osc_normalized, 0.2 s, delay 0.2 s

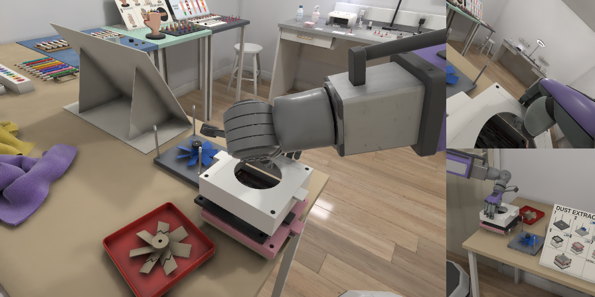R 524 67 870, -1 -30 -95, -1 -95 30, 16, tips 15 36 120, 21 68 122, 5 66 123, -12 66 119, -28 68 108. Base. Camera 391 517 1216, 40 -71 -58, -85 -52 5

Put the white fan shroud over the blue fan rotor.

[0.067, 0.018, 0.154, 0.003, -0.006, 0.000, 0.99, 0.000, 0.000, 0.000, 0.000, 0.000, 0.000, 0.000, 0.000, 0.000, 0.000, 0.000, 0.000, 0.000, 0.000, 0.000, 0.000, 0.000, 0.000]
